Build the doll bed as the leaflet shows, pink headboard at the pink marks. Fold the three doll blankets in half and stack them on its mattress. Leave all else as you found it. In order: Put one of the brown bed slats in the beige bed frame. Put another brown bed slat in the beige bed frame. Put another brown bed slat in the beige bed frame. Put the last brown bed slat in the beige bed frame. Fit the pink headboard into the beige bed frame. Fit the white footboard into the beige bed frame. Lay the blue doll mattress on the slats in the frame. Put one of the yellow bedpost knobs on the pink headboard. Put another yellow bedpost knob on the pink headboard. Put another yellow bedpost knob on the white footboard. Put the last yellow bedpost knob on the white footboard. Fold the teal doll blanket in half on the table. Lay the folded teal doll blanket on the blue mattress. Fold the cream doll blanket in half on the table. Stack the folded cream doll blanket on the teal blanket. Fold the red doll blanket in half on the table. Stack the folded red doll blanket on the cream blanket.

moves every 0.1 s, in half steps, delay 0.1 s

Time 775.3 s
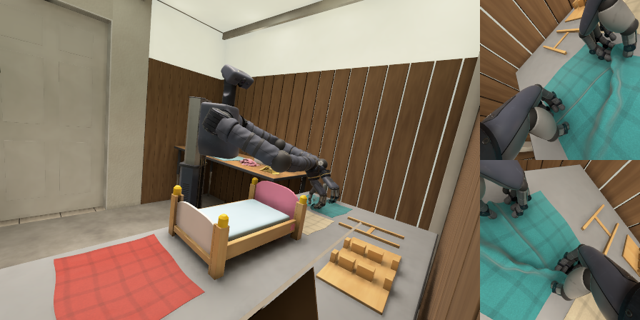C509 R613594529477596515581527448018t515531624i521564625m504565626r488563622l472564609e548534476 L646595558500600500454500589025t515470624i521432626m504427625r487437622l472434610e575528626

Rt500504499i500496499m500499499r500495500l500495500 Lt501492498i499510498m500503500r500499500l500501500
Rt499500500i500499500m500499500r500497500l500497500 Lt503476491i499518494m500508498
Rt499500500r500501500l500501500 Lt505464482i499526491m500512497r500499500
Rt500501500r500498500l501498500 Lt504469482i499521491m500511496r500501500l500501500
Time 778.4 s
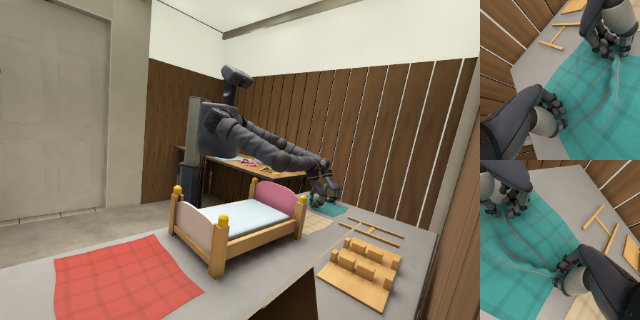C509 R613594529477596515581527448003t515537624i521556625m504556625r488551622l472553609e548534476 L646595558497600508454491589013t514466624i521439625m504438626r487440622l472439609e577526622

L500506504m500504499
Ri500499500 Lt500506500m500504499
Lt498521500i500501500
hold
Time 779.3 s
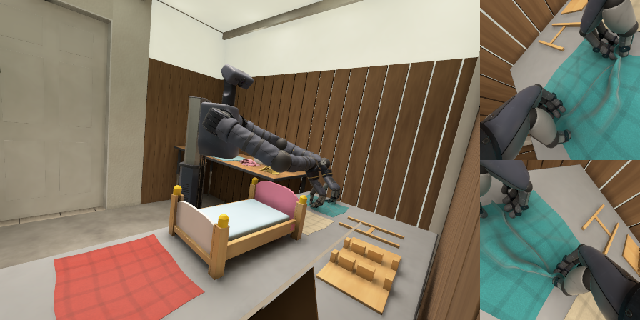C509 R613594529477596515581527448002t515538625i521555626m504555625r488550622l472552609e548534476 L646595558496600508454491589032t512487624i521438625m504443625r487440622l472437610e577527622

hold
Ri500499500
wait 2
Rt500502499m500499500
Rl500499500 L500506504500500500500
L498506504498500498500
L498506504494500497500
L498506504489500495500
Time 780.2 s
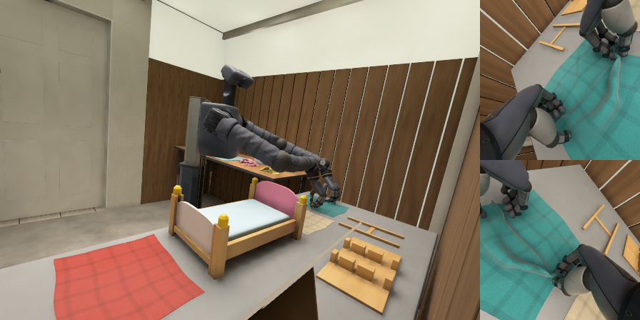C509 R613594529477596515581527448001t515538624i521555626m504555625r488550622l472551609e548534476 L646595558498600505454495589032t512487624i521438625m504443625r487440622l472437610e576527624

L498506504487500493500
L498504504491500495500
L500504502496500498500
hold
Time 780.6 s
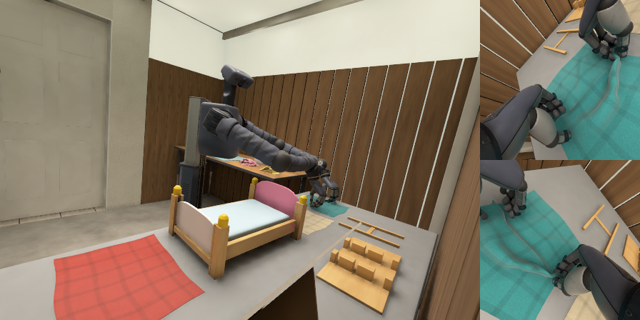C509 R613594529477596515581527448001t515538624i521555626m504555625r488550622l472551609e548534476 L646595559501600498454502589031t513487624i521439625m504443625r487440622l472437610e575529627

hold
Lt502486500
Lt502479500
Lt502478500
L502504496498500498500t502480499
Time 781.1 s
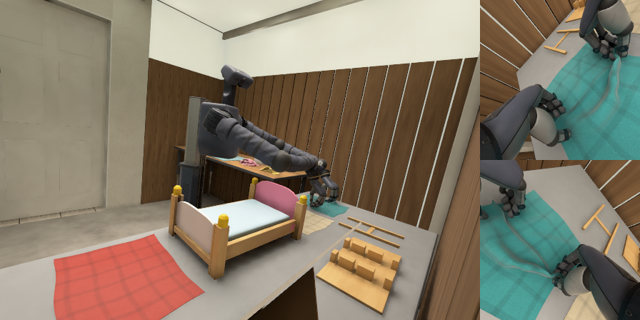C509 R613594529477596514581527448001t515538624i521555626m504555625r488550622l472551609e548534476 L646595559501600499454501589024t513480625i521440625m504443625r487440622l472437610e575529627

hold
L502506496
L500506496
hold
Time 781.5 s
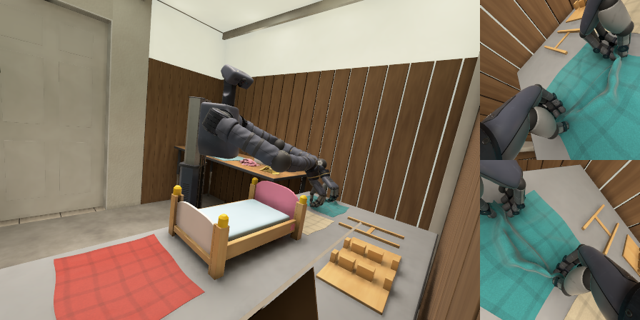C509 R613594529477596514581527448001t515538624i521555626m504555625r488550622l472551609e548534476 L646595559501600499454502589015t514471626i521440625m504443625r487440622l472437610e575529628

hold
Rt500503500i500498500 Lt501495499i500503500m500504500r500505500l501506500
Rt501508498i500495498m500498499 L502504496i500504500r500506500
Rt501514495i500492497m500496498 L502502496i500504500m500505500r500506499l501507499
Rt502518493i499490496m500495498r500499500 Li500505500m500505500r500506499l500506499
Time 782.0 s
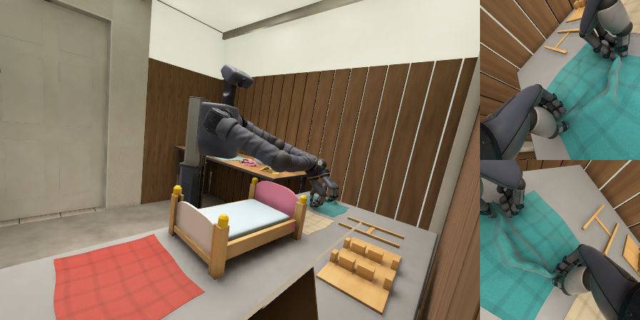C509 R613594529477596515581527448000t515539624i521554626m504555625r488550622l472551609e548534476 L646595559501600499454502589011t514470626i521443625m504446625r487444622l473442610e575529628

Li500505500m500505500r500506500l500505500
L500500496i500505500m500505500l500504500
Li500505500m500504500r500504500l500504500
Li500506499
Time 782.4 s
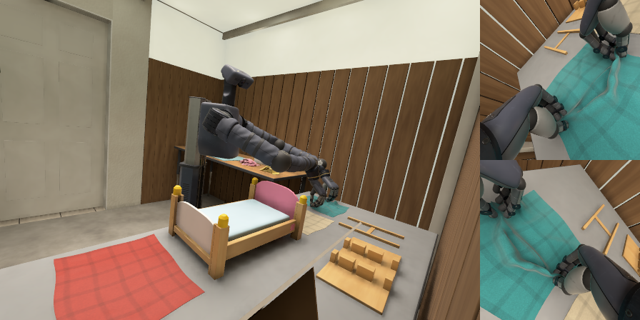C509 R613594529477596515581527448000t515540624i520554626m504554625r488549622l472551609e548534476 L646595559501600498454502589005t514468625i521447626m504451626r487451622l472449609e575529628

Lt501493498i500503499
L500500500t501485496i499506498m500504498
Lt502479494i499508497m501505497
Lt502478493i499509496m501506497
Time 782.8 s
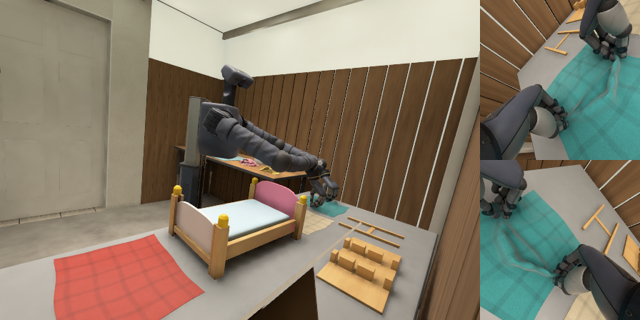C509 R613594529477596515581527448000t515540624i520554626m504554625r488549622l472551609e548534476 L646595559501600498454502589000t515467625i521451625m503452626r487453622l472451609e575529628

hold
Lt502479493
hold
Lt502480493
L500500500
R500494500498500496500 L500494500
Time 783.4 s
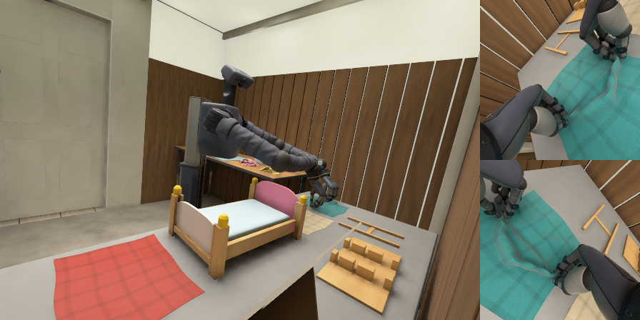C509 R613594529477596515581527448000t515540624i520554626m504554625r488549622l472551609e548534476 L646595559502600498454502589000t515464625i521449626m504451627r487453622l472451609e575529628

R498486500495500493500 L500486500
R498474502493500489500 L500476500500500502500
R496468502490500485500 L500468500502500502500
R496462502488502481500e505480491 L500460502
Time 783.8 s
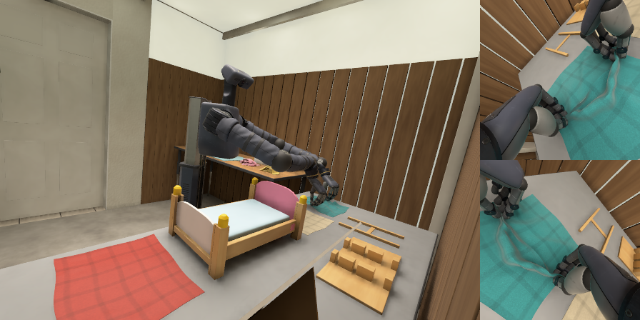C509 R613590529484598510583519447000t515540624i520554626m504554625r488549622l472551609e548533474 L646591559501600498454502589000t515464625i521449626m504451627r487453622l472451609e575527629

R496458502488502481500 L498456502502500502500
R496454502490500485500 L500454502
R496456502493500489500 L500456500
R498456500495500493500 L500454500e507470507
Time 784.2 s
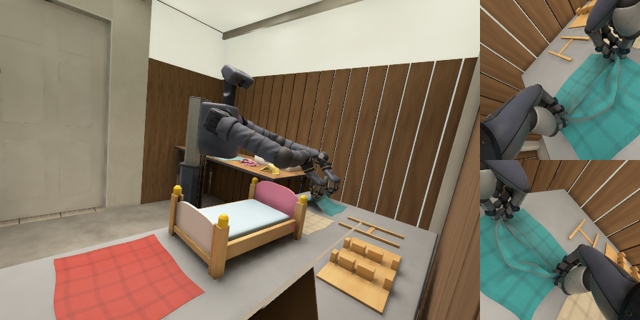C509 R613581529496600503584504446000t515540624i520554626m504554625r488549622l472551609e549529473 L646581559500600500454500589000t515464625i521449626m504451627r487453622l472451609e576522631

R498456500496500496500 L500454500
R498454500498500498500 L500454502
R498456502 L500456502
R500456500 L500454500
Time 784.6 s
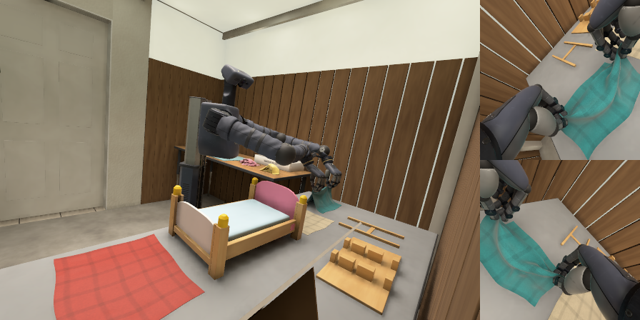C509 R612571529500600500584501446000t515540624i520554626m504554625r488549622l472551609e550524472 L646572559500600500454500589000t515464625i521449626m504451627r487453622l472451609e577516633

R500456498e506472495 L500456500
R500462498 L500462500
R500470500 L500468500
R500480502 L500478500
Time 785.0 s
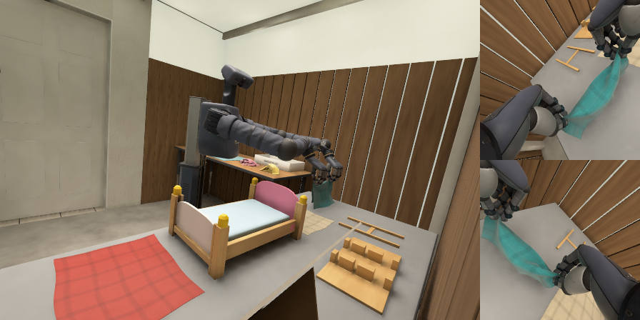C509 R612563529500600500584501446000t515540624i520554626m504554625r488549622l472551609e551520472 L646563559500600500454500589000t515464625i521449626m504451627r487453622l472451609e577513633

R500486500 L500486500
R500494500 L500494500
R500498500
hold
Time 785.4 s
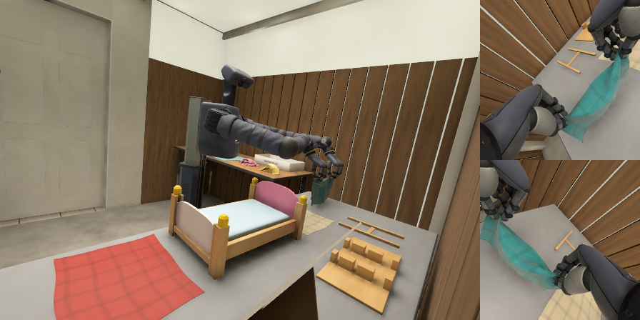C509 R612560529499600500584501446000t515540624i520554626m504554625r488549622l472551609e552519472 L646560559500600500454500589000t515464625i521449626m504451627r487453622l472451609e577512633

hold
L500500500
hold
hold
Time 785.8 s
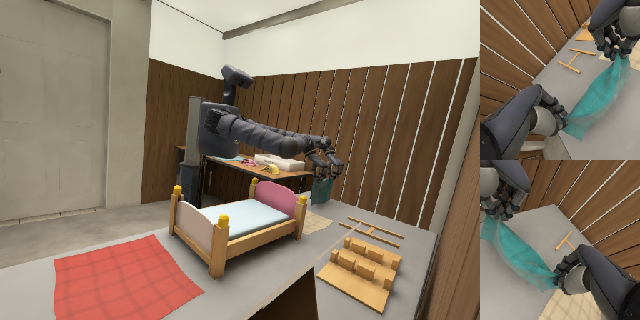C509 R612560529499600500584501446000t515540624i520554626m504554625r488549622l472551609e552519472 L646560559500600500454500589000t515464625i521449626m504451627r487453622l472451609e577512633

hold
hold
hold
hold
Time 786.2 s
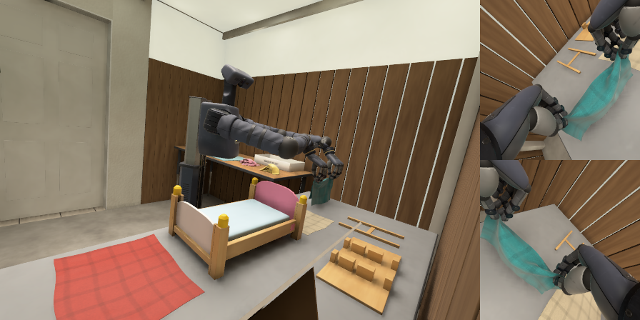C509 R612560529499600500584501446000t515540624i520554626m504554625r488549622l472551609e552519472 L646560559500600500454500589000t515464625i521449626m504451627r487453622l472451609e577512633

hold
hold
hold
hold
